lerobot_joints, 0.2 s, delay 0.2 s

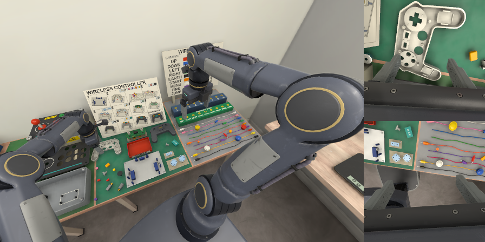R joints 25 -6 15 100 -18 83 -8, 338 -345 1124, 0 0 -100, 0 -100 0, 110. L joints -7 69 12 51 -33 69 -71, 635 79 861, 0 0 -100, -99 12 0, 82. Torso joints 517. Base. Camera 36 -48 1528, 53 -40 -75, -60 -80 0
{"right_j1.pos": 24.8, "right_j2.pos": -5.8, "right_j3.pos": 15.3, "right_j4.pos": 99.9, "right_j5.pos": -18.4, "right_j6.pos": 82.6, "right_j7.pos": -7.6, "right_grip.pos": 100, "left_j1.pos": -6.9, "left_j2.pos": 68.6, "left_j3.pos": 12.0, "left_j4.pos": 50.9, "left_j5.pos": -33.2, "left_j6.pos": 69.2, "left_j7.pos": -70.8, "left_grip.pos": 75, "t1.pos": 516.6, "forward.pos": 0.0, "left.pos": 0.0, "turn_left.pos": 0.0}

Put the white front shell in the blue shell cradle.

{"right_j1.pos": 24.8, "right_j2.pos": -5.8, "right_j3.pos": 15.3, "right_j4.pos": 99.9, "right_j5.pos": -18.4, "right_j6.pos": 82.6, "right_j7.pos": -7.6, "right_grip.pos": 100, "left_j1.pos": -8.5, "left_j2.pos": 76.3, "left_j3.pos": 13.6, "left_j4.pos": 39.7, "left_j5.pos": -34.5, "left_j6.pos": 72.6, "left_j7.pos": -81.7, "left_grip.pos": 75, "t1.pos": 516.6, "forward.pos": 0.0, "left.pos": 0.0, "turn_left.pos": 0.0}
